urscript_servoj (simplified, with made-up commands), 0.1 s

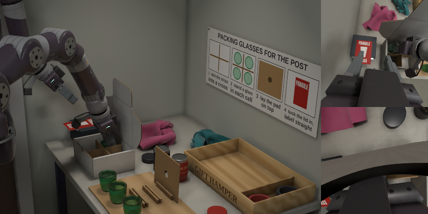R joints -37 71 11 63 -19 19 57, 524 133 55, 30 9 -95, -2 -99 -10, 11. L joints 23 4 56 110 -36 -32 10, 438 274 205, 65 -6 -75, -9 -100 1, 57. Torso joints 854. Base. Camera -139 -1389 838, 46 81 -36, 87 -49 1
right: servoj([-0.6499, 1.2327, 0.1885, 1.1020, -0.3360, 0.3401, 0.9903])
right: rq_move(224)
left: servoj([0.4046, 0.0784, 0.9698, 1.9129, -0.6318, -0.5651, 0.1699])
left: rq_move(100)
set_torso([0.854])
set_base([0.000, 0.000, 0.0000])

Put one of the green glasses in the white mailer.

right: servoj([-0.6518, 1.2350, 0.1927, 1.0996, -0.3526, 0.3324, 0.9995])
right: rq_move(193)
set_base([0.000, 0.000, -0.0001])
